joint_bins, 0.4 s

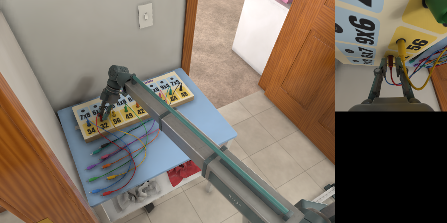R joints 39 87 219 223 35 -92 -100, 816 -453 64, 29 50 -82, -87 50 0, 21. Torso joints 574. Base. Camera 378 222 1030, 11 -62 -78, -98 -20 2

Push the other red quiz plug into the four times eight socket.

129 131 128 128 126 125 131 57 128 128 128 128
